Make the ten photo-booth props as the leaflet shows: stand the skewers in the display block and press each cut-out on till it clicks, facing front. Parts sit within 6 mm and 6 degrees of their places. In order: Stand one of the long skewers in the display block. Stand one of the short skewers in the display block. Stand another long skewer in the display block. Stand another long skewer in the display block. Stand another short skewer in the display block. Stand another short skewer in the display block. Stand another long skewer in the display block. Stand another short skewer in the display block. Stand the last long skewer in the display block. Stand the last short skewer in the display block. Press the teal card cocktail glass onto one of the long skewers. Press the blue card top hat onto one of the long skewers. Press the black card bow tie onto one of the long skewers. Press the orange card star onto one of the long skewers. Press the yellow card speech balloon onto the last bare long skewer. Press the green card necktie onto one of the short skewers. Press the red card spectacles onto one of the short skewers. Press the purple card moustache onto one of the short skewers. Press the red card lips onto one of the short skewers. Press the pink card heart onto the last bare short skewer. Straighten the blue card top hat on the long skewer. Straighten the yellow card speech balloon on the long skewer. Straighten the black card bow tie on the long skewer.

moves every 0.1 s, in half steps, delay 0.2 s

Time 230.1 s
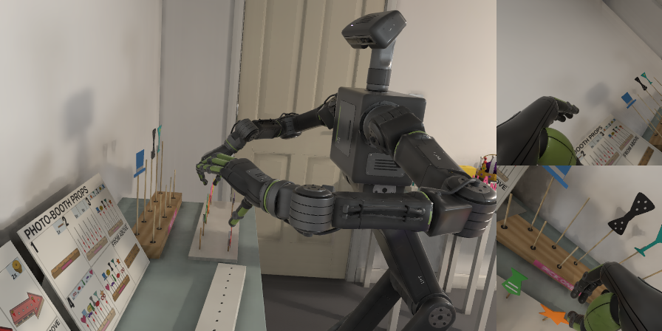C514 R475606617494600500400494499018t515530624i524563625m506563625r490540566l479540559e547562681 L492563454443562554545579458096t515512623i521394624m504394625r487393622l472396602e601554433

R503540504
R503546504
R503546504
R501544503
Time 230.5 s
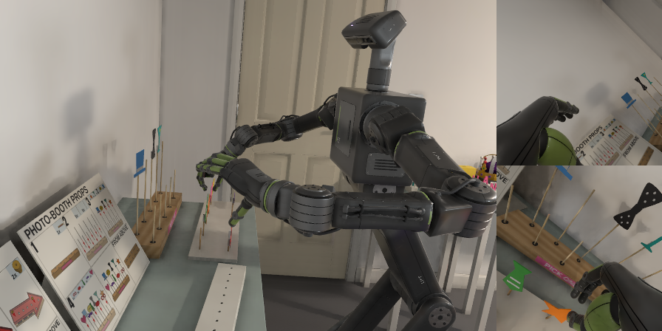C514 R475612617494600500400494499018t515530624i524563625m506563625r490540566l479540559e548564681 L492563454443562554545579458096t515512623i521394624m504394625r487393622l472396602e601554433

R502534501
R502524501
R502512501
hold
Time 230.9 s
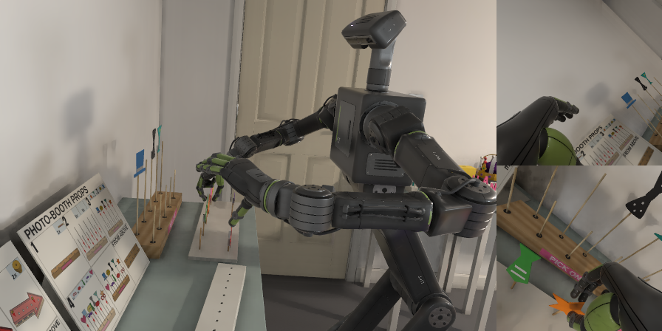C514 R475621617494600500400494499018t515530624i524563625m506563625r490540566l479540559e549568680 L492563454443562554545579458096t515512623i521394624m504394625r487393622l472396602e601554433

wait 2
Rt500504500i500495500m500495500
hold
Rt500504500i500495500m500495500
Rt500504500i499495500m500495500
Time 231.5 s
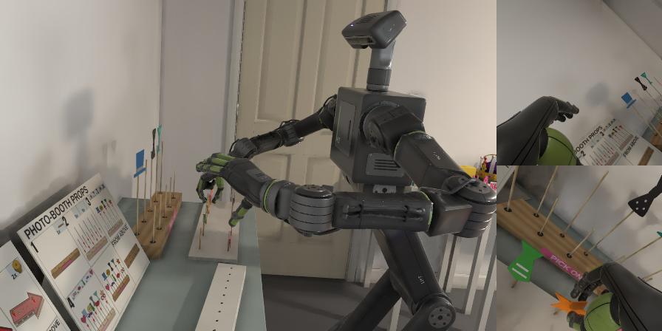C514 R475622617494600500400494499016t515531624i524562625m506562625r490540566l479540559e549569679 L492563454443562554545579458096t515512623i521394624m504394625r487393622l472396602e601554433

Rt500504500i500495500m500495500
Rt500504500i500495500m500495500
Rt500504500i500495500m500495500
Rt500504500i499500500m500500499
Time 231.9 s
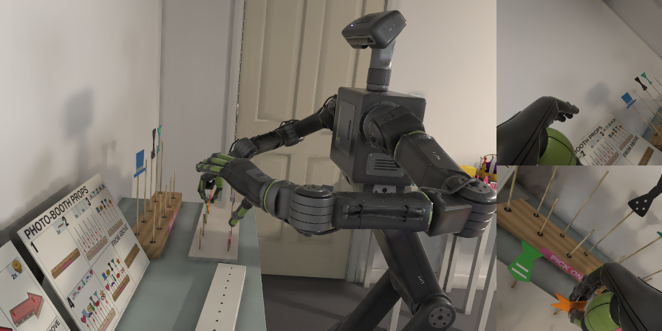C514 R475622617494600500400494499004t515536624i524555626m506555625r490540566l479540559e549569679 L492563454443562554545579458096t515512623i521394624m504394625r487393622l472396602e601554433

Rt500504500
Rt500503499i499496499m499496499
Rt500506497i499493498m499493498r500501498l500500498
Rt501510496i498490497m499490497r500500497
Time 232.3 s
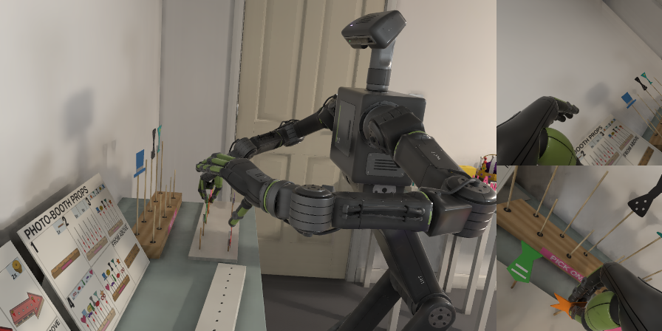C514 R474622617494600500400494499000t515540625i524554626m507555625r490540566l479540559e549569679 L492563454443562554545579458096t515512623i521394624m504394625r487393622l472396602e601554433

Rt501511496r500500497l501500497
R504496502i498493497m500493496r500500497
R504482502r500500497l501500498
R503464504r500500497l500500498
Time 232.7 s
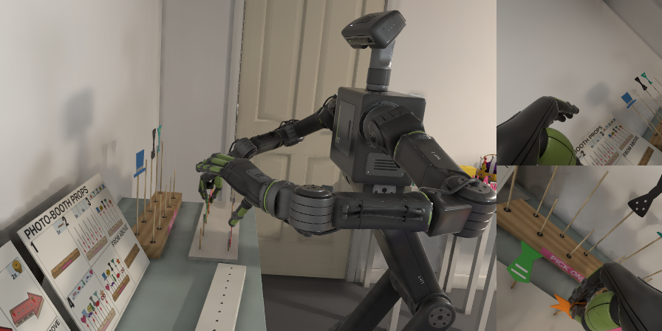C514 R474622617494600500400494499000t515540624i524552626m506552626r490540564l479540558e549569679 L492563454443562554545579458096t515512623i521394624m504394625r487393622l472396602e601554433

R495444509t501512496i499494498m499494497r500500497l500500498
R484428517
R470422530500502500500r500501497l500501498
R458422544e487458511
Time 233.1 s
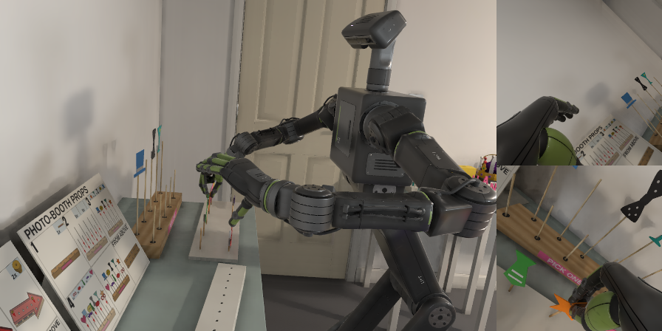C514 R474615618494600500400494499000t515540624i523552625m507552625r490540560l479540555e549566680 L492563454443562554545579458096t515512623i521394624m504394625r487393622l472396602e601554433

R452424551499502497500
R450428555499504497500r499501499l500501498
R449430557
R449432557500504500500
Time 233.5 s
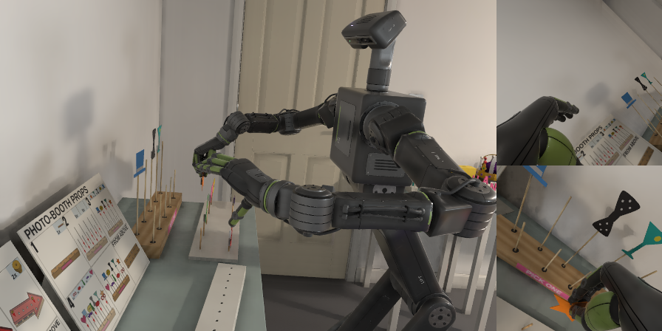C514 R466599626495600500400495500000t515540624i524552626m506552625r490541557l479541553e546558683 L492563454443562554545579458096t515512623i521394624m504394625r487393622l472396602e601554433

R446434557r500501499
R444436558500502500500
R445438559500504500500
R445438559500504500500
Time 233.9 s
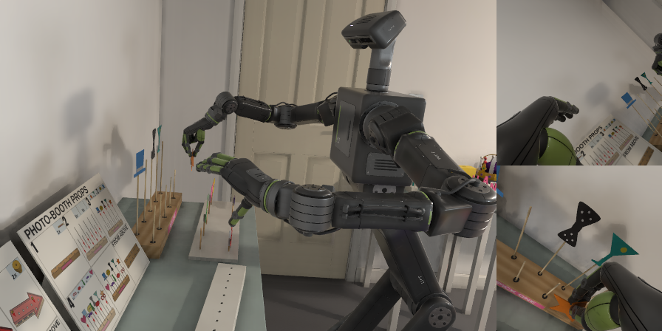C514 R454584638496600500400496503000t515540624i524552626m506552625r490542557l478542551e542552682 L492563454443562554545579458096t515512623i521394624m504394625r487393622l472396602e601554433

R445440561500502500500
R445440561500502500500
R443440560501504498500
R442442562
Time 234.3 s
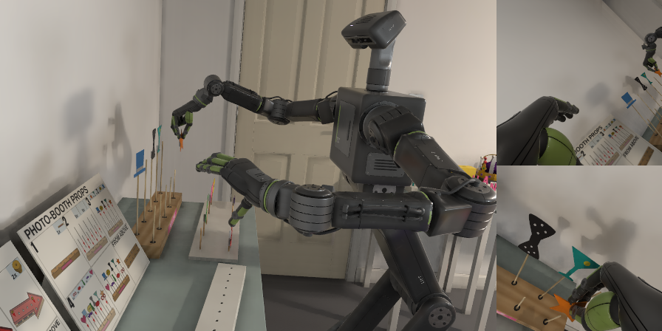C514 R441571651497600500400497505000t515540624i524552626m506552625r490542556l478542551e535547678 L492563454443562554545579458096t515512623i521394624m504394625r487393622l472396602e601554433

R446450557500504500500
R452458551
R464472542
R478486529
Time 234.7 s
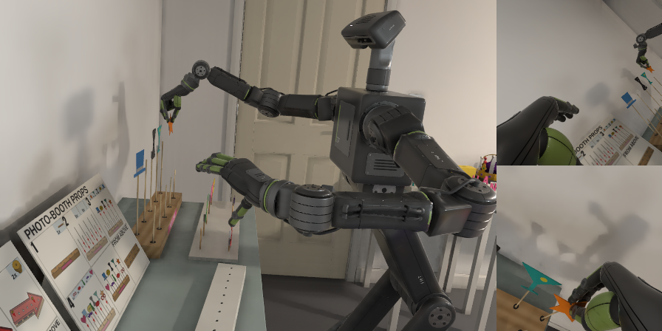C514 R428559664499600499400499507000t515540624i524552626m506552625r490542556l478542551e525538668 L492563454443562554545579458096t515512623i521394624m504394625r487393622l472396602e601554433

R489494517
R496496507502502501500
hold
hold
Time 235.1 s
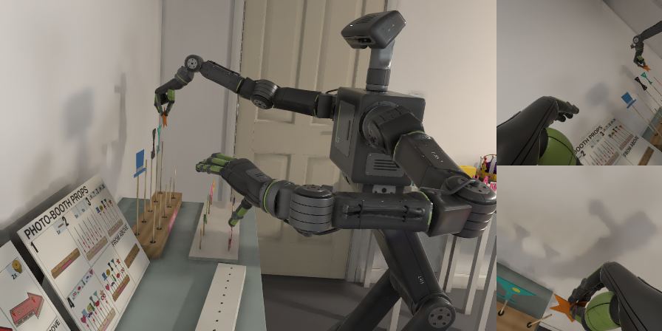C514 R422555670498600499400498507000t515540624i524552626m506552625r490542556l478542551e519530660 L492563454443562554545579458096t515512623i521394624m504394625r487393622l472396602e601554433

R504518500502496505500
R508538498502492508500
R510548499500492509500
R507548499500492509500
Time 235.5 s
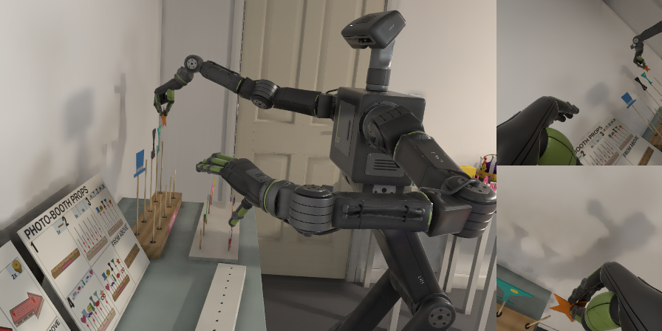C514 R422557670497600500400497507000t515540624i524552626m506552625r490542556l478542551e519532661 L492563453443562554545579458096t515512623i521394624m504394625r487393622l472396602e601554433

R504542500499494506500e514528517
R503532499e509512509
R503516499e505506503
Rt501512495m499495497r500501499
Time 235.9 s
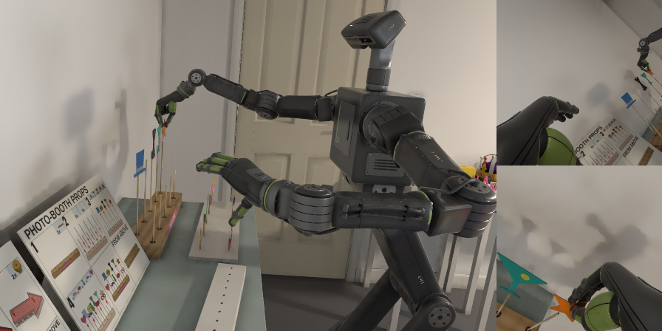C514 R423566670491600500400491502000t515540624i524552626m506552625r490542556l478542551e524541667 L492563454443562554545579458096t515512623i521394624m504394625r487393622l472396602e601554433

hold
hold
R504504502
R504510500
